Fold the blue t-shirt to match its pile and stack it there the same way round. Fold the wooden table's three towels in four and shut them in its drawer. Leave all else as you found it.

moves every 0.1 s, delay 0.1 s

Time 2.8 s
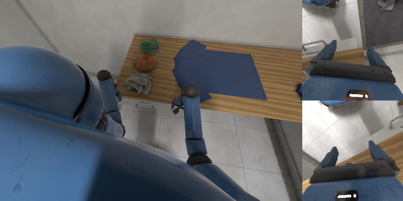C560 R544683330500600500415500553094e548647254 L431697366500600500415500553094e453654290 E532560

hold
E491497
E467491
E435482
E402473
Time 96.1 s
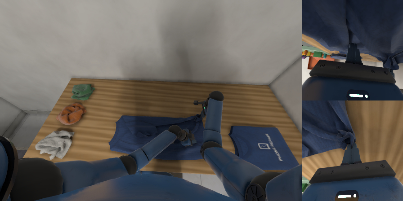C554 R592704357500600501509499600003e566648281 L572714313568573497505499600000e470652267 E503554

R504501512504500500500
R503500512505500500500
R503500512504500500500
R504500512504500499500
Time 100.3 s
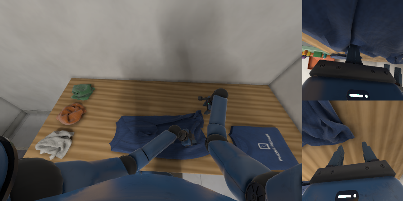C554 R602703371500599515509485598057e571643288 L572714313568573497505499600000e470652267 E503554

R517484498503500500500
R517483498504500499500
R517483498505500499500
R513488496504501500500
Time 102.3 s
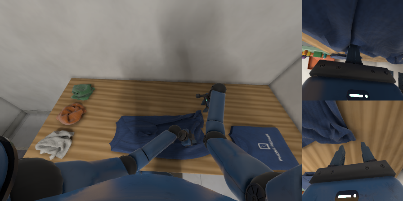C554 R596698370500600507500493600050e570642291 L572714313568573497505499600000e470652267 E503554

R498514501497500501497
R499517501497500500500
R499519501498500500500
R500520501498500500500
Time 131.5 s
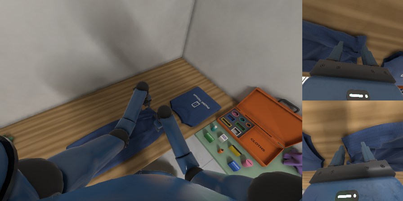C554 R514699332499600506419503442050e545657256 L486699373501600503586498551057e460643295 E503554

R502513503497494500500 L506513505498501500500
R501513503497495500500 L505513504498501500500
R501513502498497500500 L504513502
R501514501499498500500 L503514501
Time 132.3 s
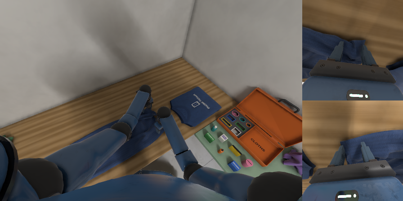C554 R515711334499600500425499434050e545656260 L489711375500600500586500550054e463638301 E503554

R500511500 L500511500
R500508500 L500507500
L500503500
R500502500
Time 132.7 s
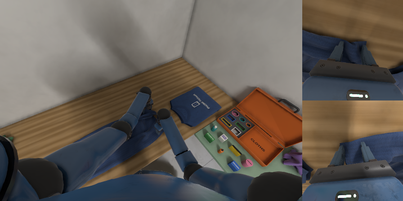C554 R515715334499600500425500434050e545656260 L489715376500600500586500550054e463637302 E503554

R500502500
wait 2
L500502499
R499502500500500500493 L499502499500500500492
R498502499 L498502499
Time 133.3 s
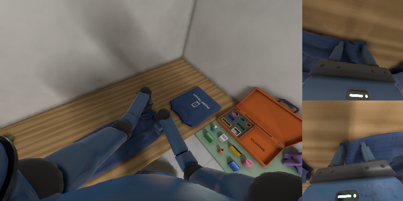C554 R515715334500600500425500434050e545656260 L489715376500600500586500550054e463637303 E503554

R498501498499500500490 L497502498500500500490
R497501497499500500493 L496502498
R497502497500500500490 L496502498500500500490
R497502497 L496502497500500500490
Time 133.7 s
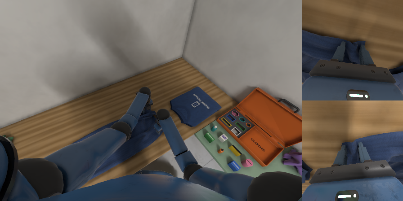C554 R514715333500600500425500434031e544656260 L488715375500600500586500550038e463638302 E503554

R497501497499500500490 L497502497500500500490
R497501497 L497502497500500500490
R498502498500500500494 L497502498500500500490
R498502497 L496502498
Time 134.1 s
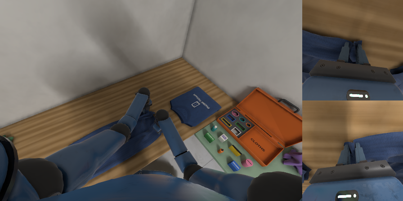C554 R513715332500600500425500434016e544656259 L487715374500600500586499550019e462639300 E503554

R497501497499500500493 L496502497500500500492
R497501497 L496502497
R497502497500500500495 L496503498499500500495
R497501497500500501495 L496503498499500501495
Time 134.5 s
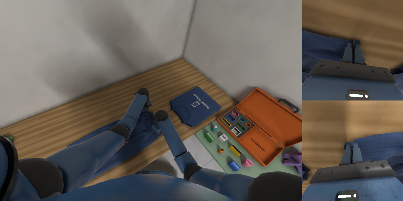C554 R512715332500600500425500434008e544656259 L485715374501600501586499550008e461640299 E503554

R498501498 L496503497
R499502499
hold
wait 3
R500497498500501499500 L498499500500500500500
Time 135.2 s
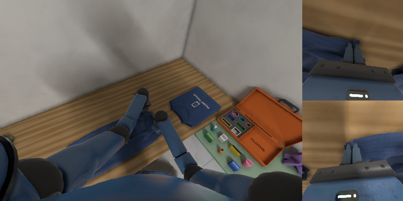C554 R511715331499600500425500434008e544656258 L485715373500600500587500550007e460641299 E503554

R500493498501503499500 L497494501501500500500
R500487498502505500500 L497488502502500500500
R500481497503506500500 L497482503503500499500
R500480496504507500500 L497480503503500499500
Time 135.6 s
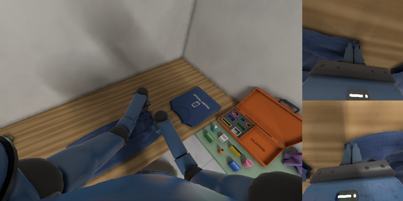C554 R512712330500600502422501437007e545657256 L484712373500600502587499550007e460642297 E503554

R499480495505507500500 L496480504503500499500
R498481494505507500500 L495480504504500498500
R497482494505506500500 L494481503505500498500
R497486495504505500500 L494486502504499498500
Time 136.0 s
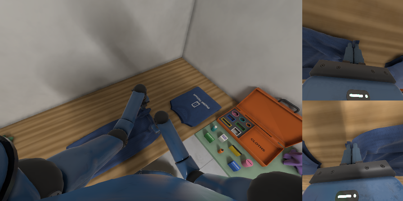C554 R511703328500600509416505446007e546657252 L482703375503600507587494550007e458644294 E503554

R497490496503503500500 L495490501
R499495498 L497495500501500499500
hold
R501500500500501500500
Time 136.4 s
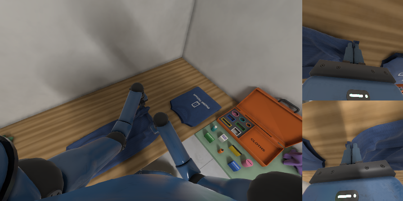C554 R510699327501599514414508450007e547658250 L481699375505599510586490550007e456645292 E503554

hold
R500500499500500500500
hold
hold
hold
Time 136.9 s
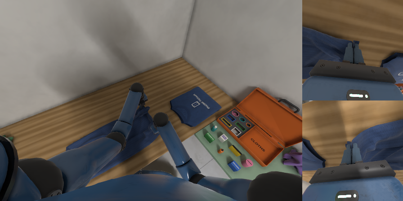C554 R510699327500599514413508450007e547658250 L481699375506599510586490550007e456645292 E503554

hold
R499495499502500500500 L498495501502500500500
R497489499505500500500 L497489500504500499500
R494482497508500499500 L494482497506500497500
R491477496510500499500 L492477495507500496500
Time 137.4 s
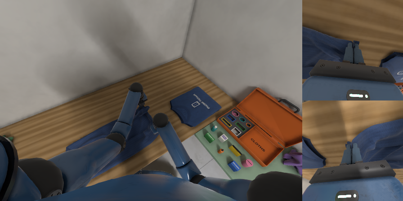C554 R509697327500598518414509451007e547658248 L480697375506599513586488549007e456646290 E503554

R489475495511500500500 L490475494507500496500
R489476495510501500500 L489476494507500496500
R488477495510501500500 L488477494506500496500
R487478495510500500500 L487478495506500497500
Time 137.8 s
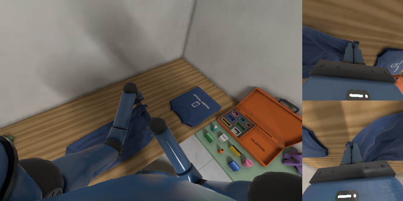C554 R505686325501594533413517453007e549658245 L476686373513597523585478548007e452650284 E503554

R486479493509500500500 L486479494505500497500
R485480491509500500500 L485480492504500497500
R484480491508500500500 L483480492504500498500
R484481491508500500500 L483481492504499498500
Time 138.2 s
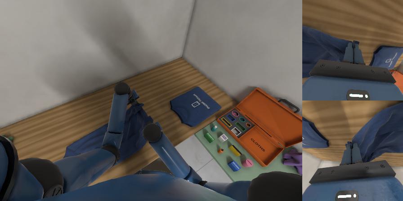C554 R498677322501588547413524456007e549658243 L470677369517594530584470545007e449652279 E503554

R487485492506500500500 L486486493503499498500
R491491494504500500500 L490491495502500499500
R495496497 L495495498
hold
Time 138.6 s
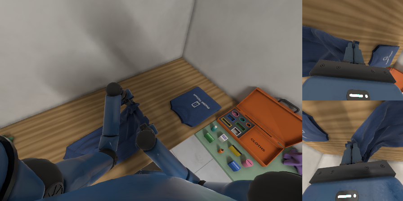C554 R493670319501584555413528458007e549658244 L464671366520592534583466544007e447654276 E503554

hold
hold
hold
hold
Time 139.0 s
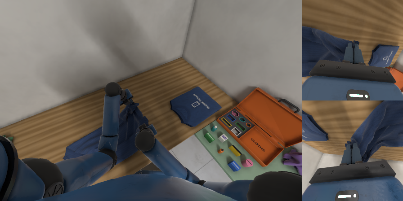C554 R492670319501584555413528458007e548658244 L464670366519592534583466544007e446654276 E503554

hold
B498503500
B494509500
B490514500
B486519500
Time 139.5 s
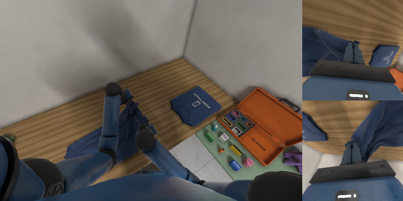C554 R491670318501584555413528458007e548658243 L463670366519592534583467545007e446653275 E503554

B483524500
B481528500
B479532500
R500499500 B476535500
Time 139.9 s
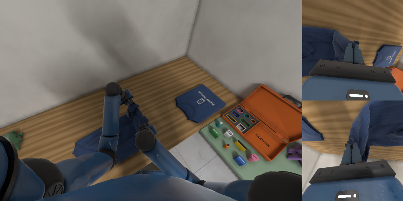C554 R492670319501584555413528458007e550658245 L464670366519592534583466544007e448654277 E503554

B474537500
B473538500
B472540500
B471541500
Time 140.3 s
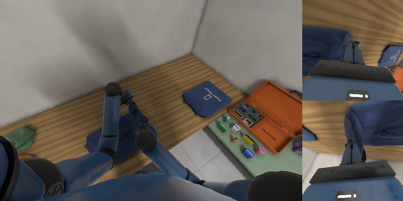C554 R492670319501584555413528458007e550658245 L464670366519592534583466544007e449654277 E503554

B471542500
B472540500
B473539500
B475537500
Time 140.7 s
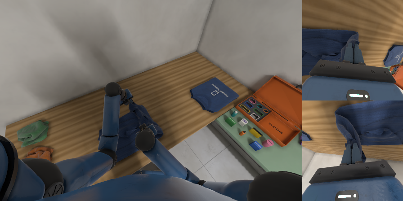C554 R492670319501584555414528458007e551658245 L464670366520592534583466544007e449654277 E503554

B477534500
B479531500
B481527500
B484523499
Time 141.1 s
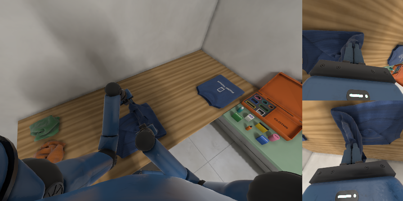C554 R492670319501584555414528458007e550658245 L464670366520592534583466544007e448654277 E503554

L501500501 B487518500
B491514500
B494508500
hold
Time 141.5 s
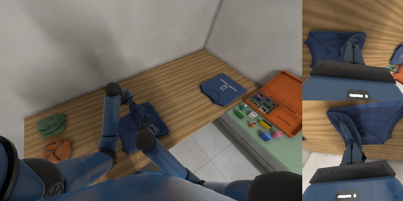C554 R492670319501584555414528459007e549658245 L464670366520592534583466544007e448654277 E503554

hold
hold
hold
hold
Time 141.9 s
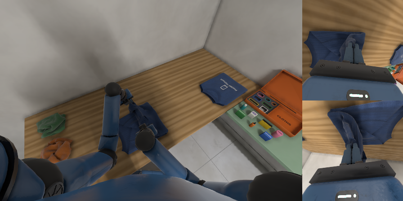C554 R492670319501584555413528458007e548658244 L463670366519592534583466544007e446653276 E503554

hold
hold
hold
hold
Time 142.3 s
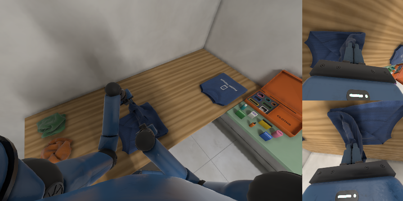C554 R492670319501584555414528458007e549658244 L464670366520592534583466544007e447654276 E503554

hold
hold
R497504499497500501500 L497504498499500500500
R494509497494499501500 L494509497499500499500
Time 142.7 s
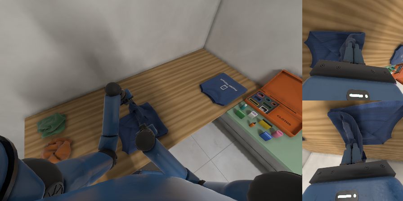C554 R492671319500585553413527458007e548658244 L463671366519592533583467545007e446654276 E503554

R491514496491499502500 L491514496498500498500
R489518496489499502500 L489518496497500498500
R489521496488499502500 L489521495497500498500
R489522495487499502500 L489523495497501498500
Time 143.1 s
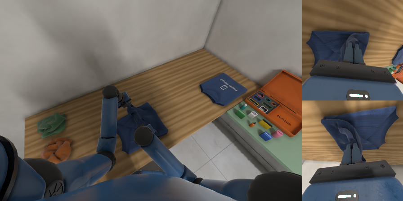C554 R488677317497591542413519453007e546658246 L460677364522593530582466546007e445654274 E503554

R490523495487500501500 L490524495497501498500
R490524495488500500500 L490523496497500498500
R491524496489500499500 L492523496497500498500
R492524496490500499500 L493524497497501498500
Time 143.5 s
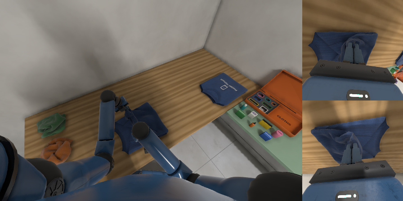C554 R483688315497597524414509451007e542657250 L455688362525594525582466547007e443655271 E503554

R492525496490500498500 L493525497497501498500
R493525497491500498500 L494524497497500499500
R494523497491500498500 L495523497498500499500
R495522497492500498500 L496521498498501498500
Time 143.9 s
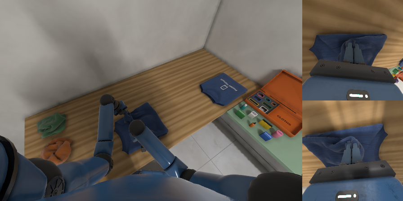C554 R480699314500600509414504450007e538656254 L452699361527594520581466548007e442655270 E503554

R496518498494500498500 L497517499
R498512499496500498500 L498512500499500499500
R499506499 L499506499
hold
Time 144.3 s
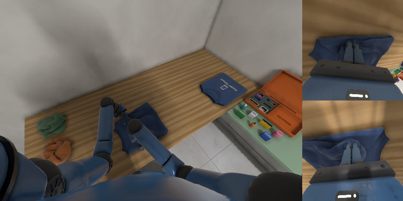C554 R479706313503600501414503449007e535655257 L451706361530594517581466548007e442655271 E503554

hold
hold
hold
hold
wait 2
